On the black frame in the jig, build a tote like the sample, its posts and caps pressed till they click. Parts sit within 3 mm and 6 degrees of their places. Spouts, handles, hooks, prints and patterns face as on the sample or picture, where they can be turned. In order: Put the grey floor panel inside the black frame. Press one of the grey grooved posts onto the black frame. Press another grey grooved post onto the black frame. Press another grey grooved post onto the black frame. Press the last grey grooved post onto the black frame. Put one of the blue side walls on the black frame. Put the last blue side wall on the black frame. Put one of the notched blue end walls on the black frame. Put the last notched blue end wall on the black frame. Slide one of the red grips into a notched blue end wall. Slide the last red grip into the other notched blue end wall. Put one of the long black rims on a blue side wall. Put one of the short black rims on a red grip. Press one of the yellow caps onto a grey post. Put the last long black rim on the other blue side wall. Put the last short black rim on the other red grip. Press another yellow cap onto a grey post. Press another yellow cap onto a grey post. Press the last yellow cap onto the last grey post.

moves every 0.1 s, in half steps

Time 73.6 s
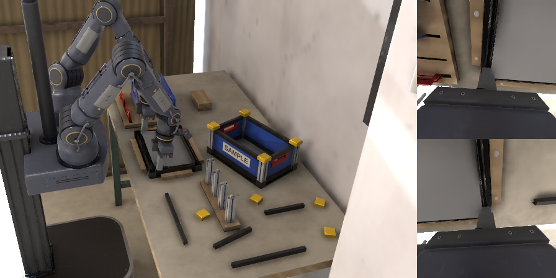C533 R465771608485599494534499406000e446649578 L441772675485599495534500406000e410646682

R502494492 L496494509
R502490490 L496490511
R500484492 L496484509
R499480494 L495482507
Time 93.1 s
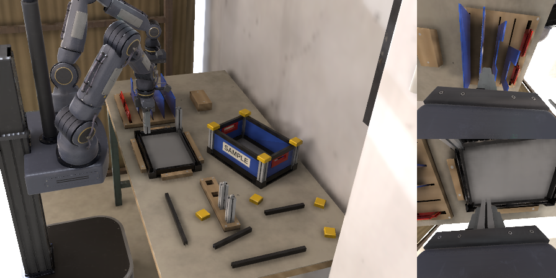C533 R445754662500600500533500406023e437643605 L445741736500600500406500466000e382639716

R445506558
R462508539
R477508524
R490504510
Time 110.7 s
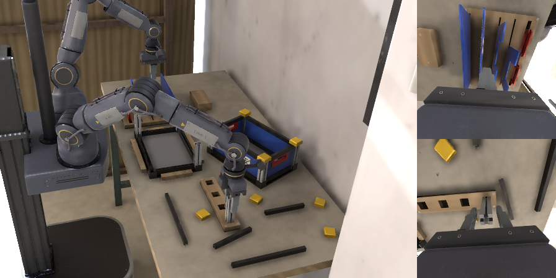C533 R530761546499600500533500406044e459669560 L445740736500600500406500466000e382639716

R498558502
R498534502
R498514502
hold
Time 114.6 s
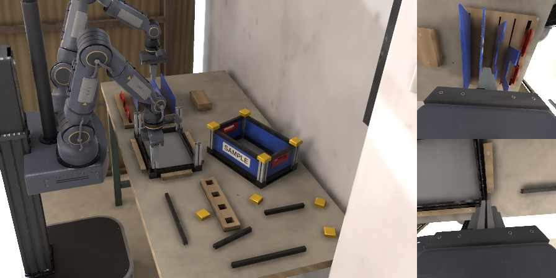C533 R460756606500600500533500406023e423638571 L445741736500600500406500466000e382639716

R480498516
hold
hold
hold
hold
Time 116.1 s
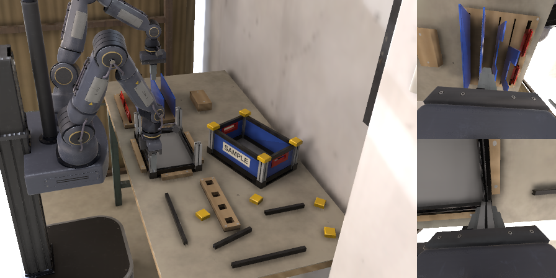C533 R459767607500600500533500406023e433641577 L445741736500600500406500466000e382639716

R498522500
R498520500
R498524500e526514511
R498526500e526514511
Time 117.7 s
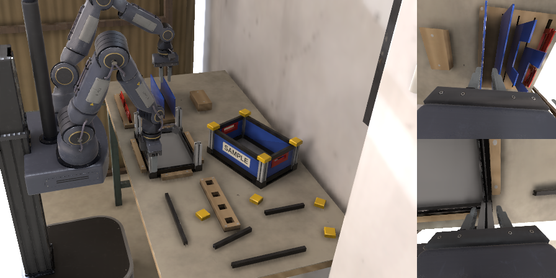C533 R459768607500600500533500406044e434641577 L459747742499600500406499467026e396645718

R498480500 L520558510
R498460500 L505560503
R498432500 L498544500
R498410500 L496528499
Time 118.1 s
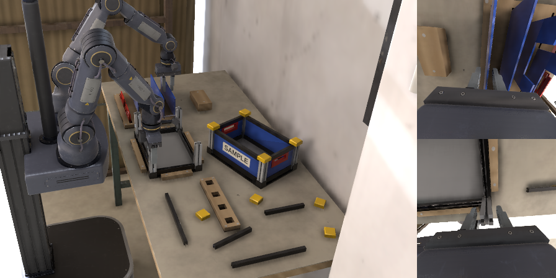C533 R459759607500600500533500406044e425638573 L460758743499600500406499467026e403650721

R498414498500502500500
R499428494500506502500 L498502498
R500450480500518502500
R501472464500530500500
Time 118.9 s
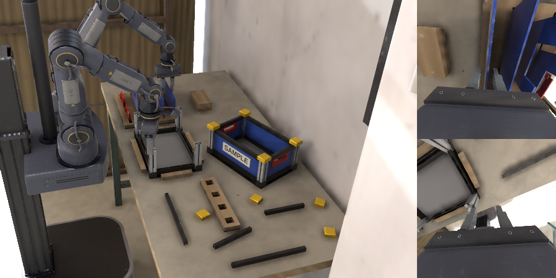C533 R459741594500600500495499400044e405636563 L460759743500600500406500467026e404651721

R502496458500538500500
R501496455500538500500
R501498455500538500500
R500498457500538500500
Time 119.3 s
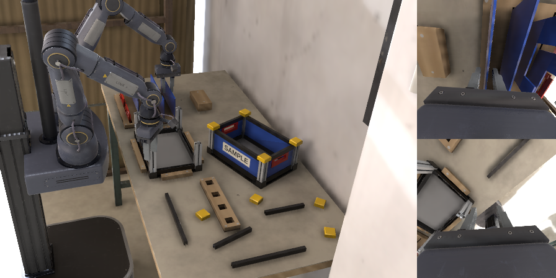C533 R460740585499600500466500406044e401636562 L460759743500600500406500467026e404651721

R502498458500538500500
R503498456498538500500
R501500455498536500500
R500500457500536500500
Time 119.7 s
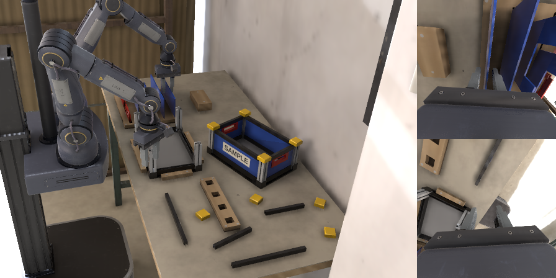C533 R461740575499600500441499419044e399636562 L460759743500600500406500467026e404651721

R500500457500538500500
R501498455498538500500
R500500457498538498500
R502500458500538498500
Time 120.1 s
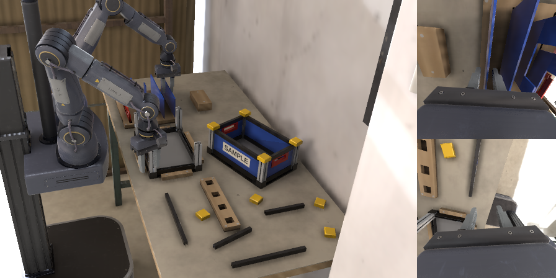C533 R461740566500600500420500440044e398636563 L460759743500600500406500467026e404651721

R502500458500536500500
R500500457500536500500
R501500464500532500500
R500500469500526500500
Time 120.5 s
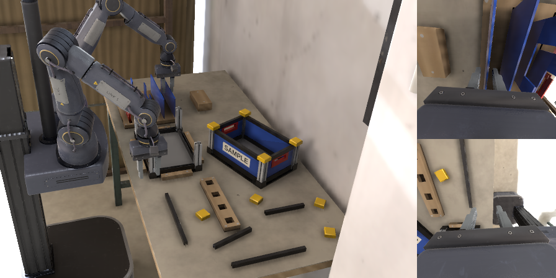C533 R462740558500600500408500460044e399636563 L460759743500600500406500467026e404651721

R499500485500514500500
hold
R498498500
hold
L498500500500500500474
hold
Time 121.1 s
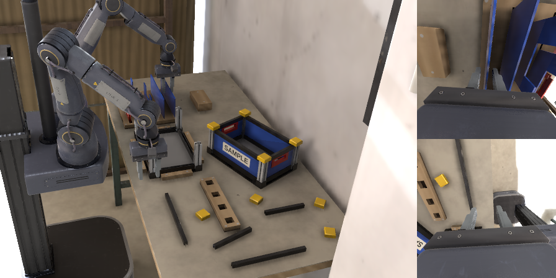C533 R462740556500600500406500466044e399636563 L460759743499600500406499467026e404651721

hold
hold
hold
L498498500
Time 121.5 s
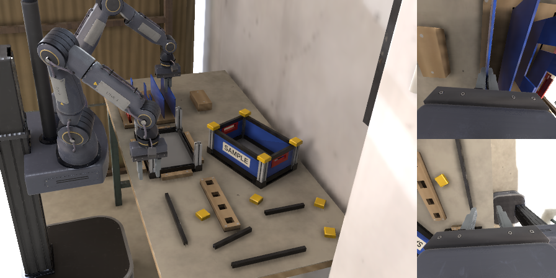C533 R462740556500600500406500466044e399636563 L460759743499600500406499467003e404651721

L498496500
L498482500
L498462500
L499434496
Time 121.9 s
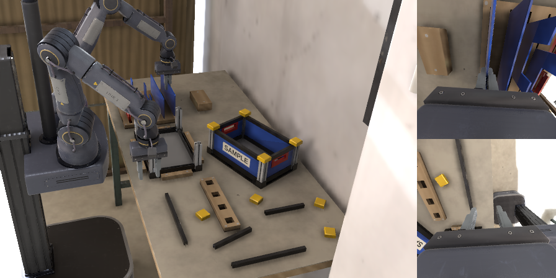C533 R462740556500600500406500466044e399636563 L460753742499600500406499467003e402649720

L502410492
L504400482
L509400467
L514410450
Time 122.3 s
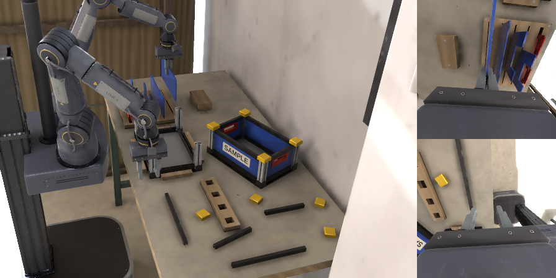C533 R462740556500600500406500466044e399636563 L462732737500600500406500467003e394643716

L519426434498500500500
L525442417
L529458406
L529476404498500500500
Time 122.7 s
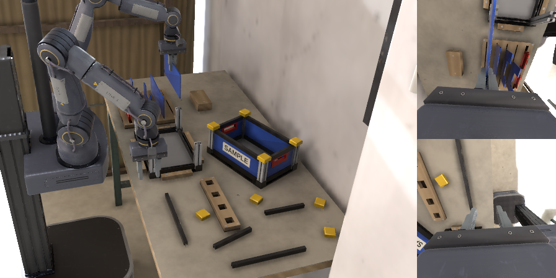C533 R462740556500600500406500466044e400636563 L468721719500600499406500467003e393641711

L530486400e522498464
L529492398e527500458
L528492400498500498500
L531492396
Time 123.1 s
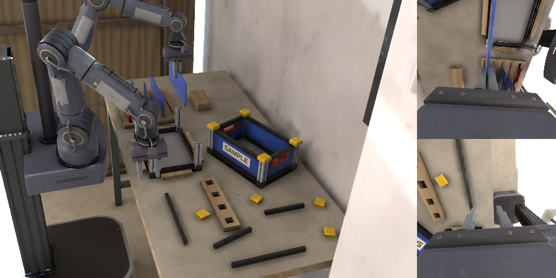C533 R462740556500600500406500466044e400636563 L475719696501600498406500467003e398641703

L531494398498500500500
L530498400498500500500
L530500400
L530502400496500499500
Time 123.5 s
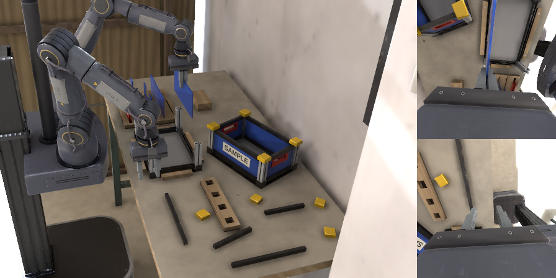C533 R462740556500600500406500466044e400636563 L483719673501600497406500467003e406644693

L528508402
L526518411498500498500
L521526425
L511526455
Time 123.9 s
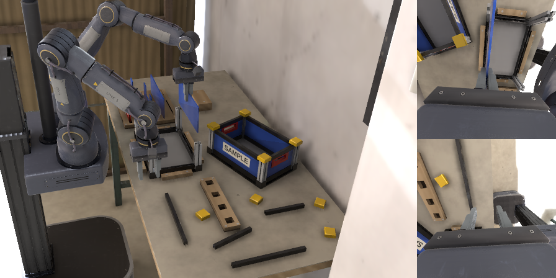C533 R462741556500600500406500466044e399636563 L488724655501600497406500467003e414649683

L504524482
L498514498
hold
hold
hold
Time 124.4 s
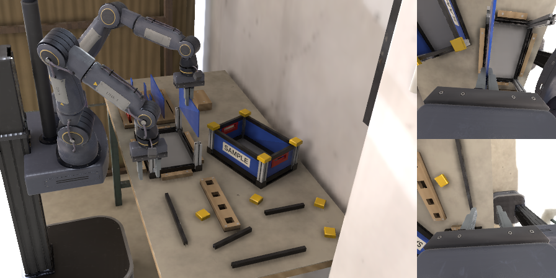C533 R462740556500600500406500466044e399636563 L489726654501600496406500467003e416650682

hold
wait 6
L496508501
L495518503
L495520503
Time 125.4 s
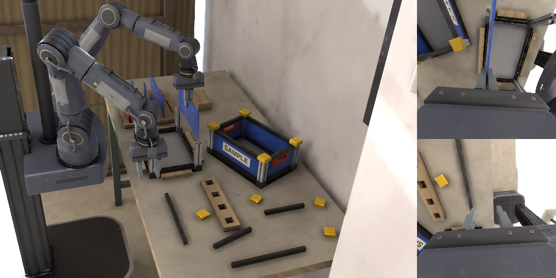C533 R462741556500600500406500466044e399636563 L488728654501600496406500467003e416650682

L498518502e501502494
L495514505e499500496
L495512507
L497510505
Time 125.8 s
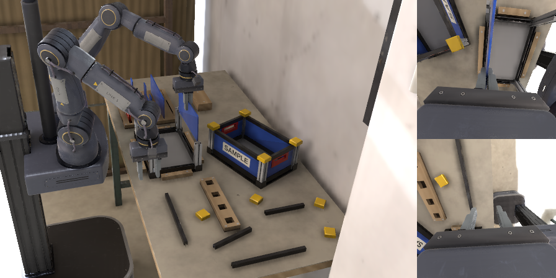C533 R462741556500600500406500466044e399636563 L488732655502600496406500467003e416650682

L498512502
L498512498504500501500
L499510496506500501500
L499504496504500501500
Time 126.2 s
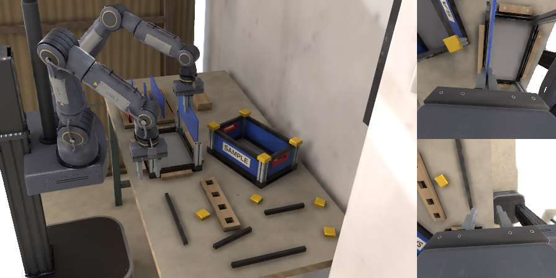C533 R462741556500600500406500466044e399636563 L488735655501600499406500467003e417652680

hold
hold
hold
hold
L498518502
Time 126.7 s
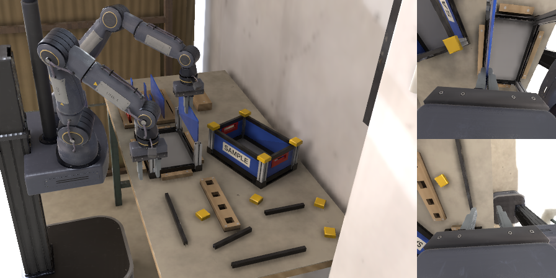C533 R462741556500600500406500466044e399636563 L488735654501600499406500467003e417652680

L498542500502500500500
L498560500
L498570502
L498568502
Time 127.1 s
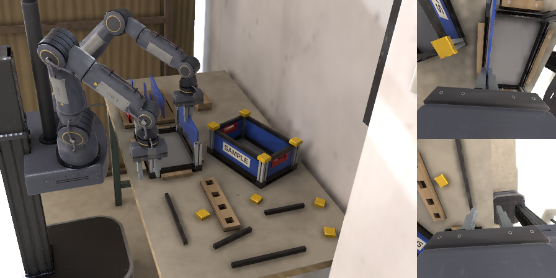C533 R462741556500600500406500466044e399636563 L488747654500600500406500467003e421656678

L498560502
L498550502
L498538502
L498520500
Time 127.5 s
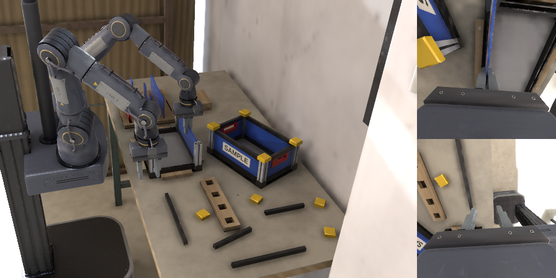C533 R462741556500600500406500466044e399636563 L488759654500600500406500467003e425660677

hold
hold
L498502500500500500523
L498500500
hold
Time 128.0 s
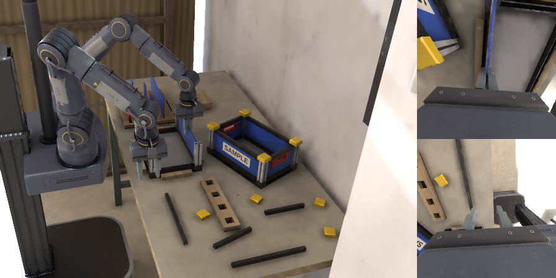C533 R462741556500600500406500466044e400636563 L488759654500600500406500467003e425660677

L496498501
L496496501
L498490502
L498478500
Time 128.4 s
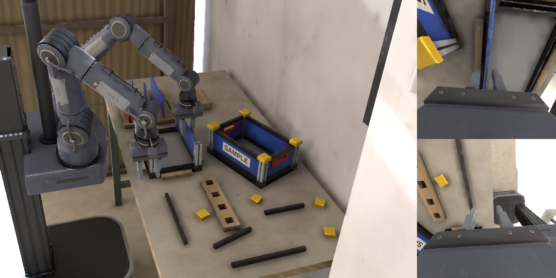C533 R462740556500600500406500466044e399636563 L488759654500600500406500467026e425660677

L498460502
L497444505
L493436513
L480442541
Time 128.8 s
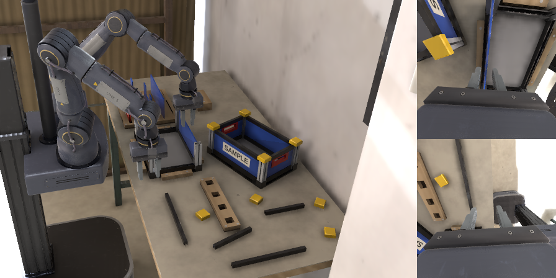C533 R462741556500600500406500466044e399636563 L488748655500600500406500467026e421655679

L465458571
L455472591e455462550
L452484598e453466550
L451490600e457472553
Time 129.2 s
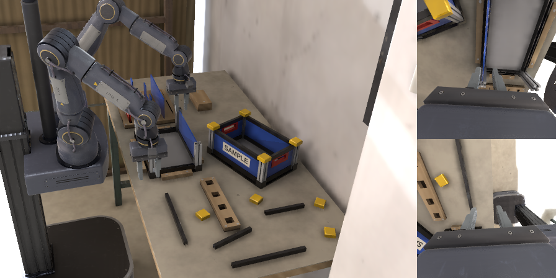C533 R462740556500600500406500466044e399636563 L480742671500600500406501467026e411647690

L451494600e459478553
L451498602e457482551
L451500602
L452500598
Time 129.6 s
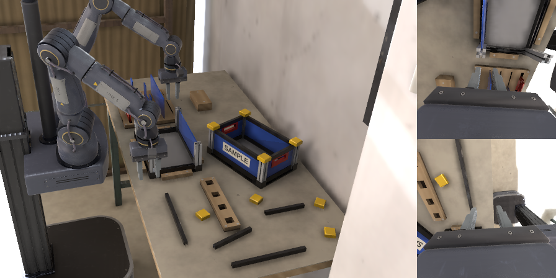C533 R462741556500600500406500466044e399636563 L470741693500600500406500467026e401642702

L452502598
L451504600
L451506602
L451508600
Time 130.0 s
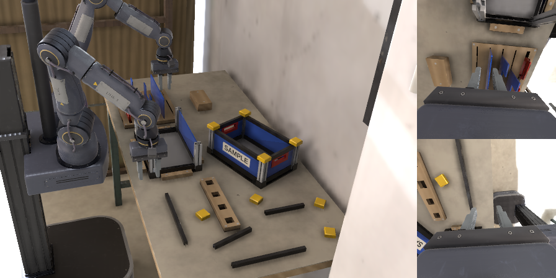C533 R462740556500600500406500466044e399636563 L458742718500600500406500467026e393641711

L454512597
L458522587
L464534570
L477552542
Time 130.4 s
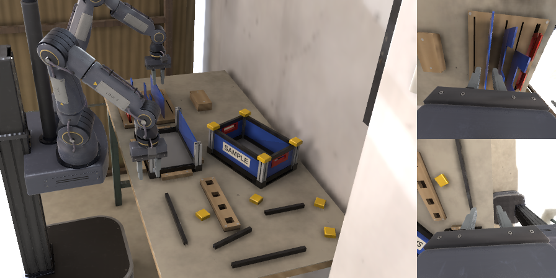C533 R462740556500600500406500466044e399636563 L450747737500600500406500467026e389642718

L491562515
L500552500e536516503
L498536500500500500500
L498516500
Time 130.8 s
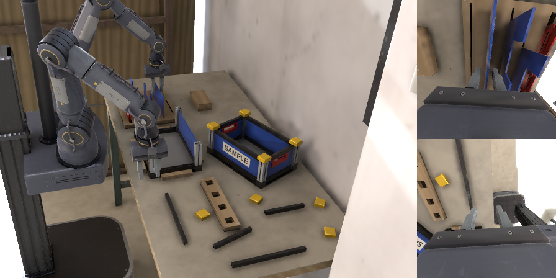C533 R462740556500600500406500466044e400636563 L449758739500600500406500467026e395646720

L498504500
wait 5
L498498500500500500474
hold
hold
hold
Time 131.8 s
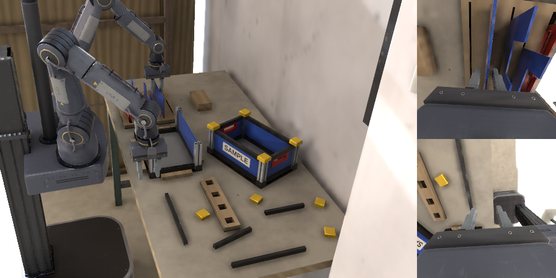C533 R462740556500600500406500466044e400636563 L449759739500600500406500467022e396646720

hold
hold
hold
hold
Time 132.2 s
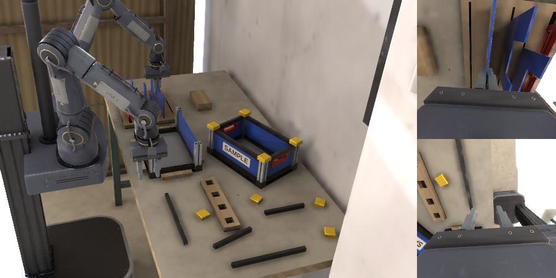C533 R462740556500600500406500466044e400636563 L449759739500600500406500467003e396646720

L498490500
L498474500
L498448498
L500420492
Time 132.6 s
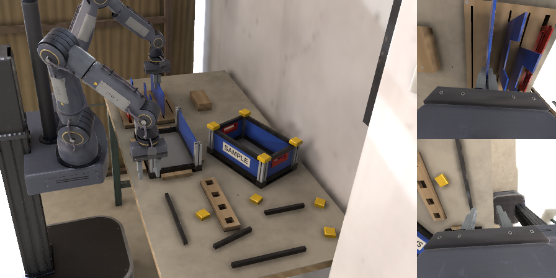C533 R462740556500600500406500466044e400636563 L449751738500600500406500467003e392644719

L498404479
L497400463
L495412444
L496426426498500500500
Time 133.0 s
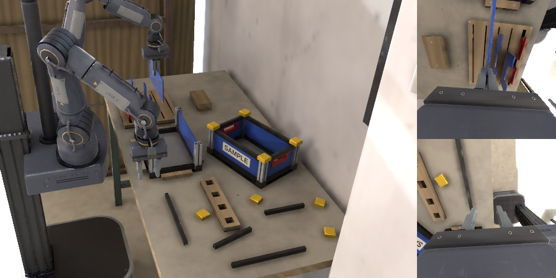C533 R462740556500600500406500466044e400636563 L448731729500600500406500467003e380638714

L497444412
L495456401
L496470397498500500500
L497480393
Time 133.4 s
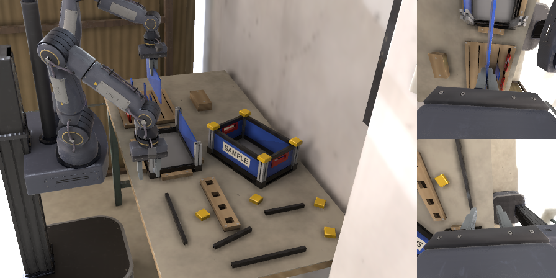C533 R462740556500600500406500466044e400636563 L448722707501600499406501467003e375636710

L495490391
L495494393496500499500
L495494391
L495494393
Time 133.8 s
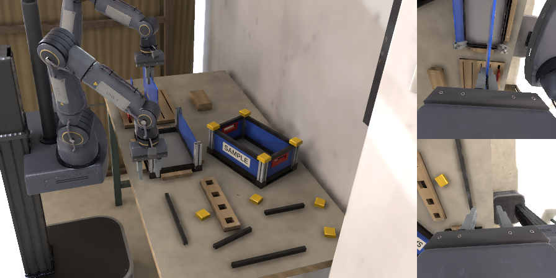C533 R462740556500600500406500466044e400636563 L448721683501600498406500466003e376635706

L495496393e521496465
L495498393498500500500e524498460
L495500391496500499500e529500459
L495502393
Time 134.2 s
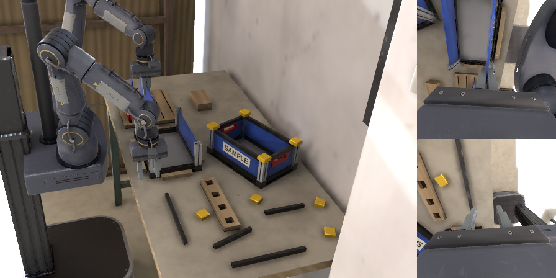C533 R462740556500600500406500466044e400636563 L447721659501600497406500466003e382634698

L496506397
L496514407498500500500
L498520430
L497524463
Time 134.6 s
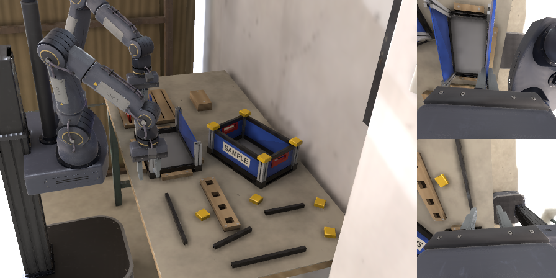C533 R462741556500600500406500466044e400636563 L447724641501600496406500467003e389635688

L496518487
hold
hold
hold
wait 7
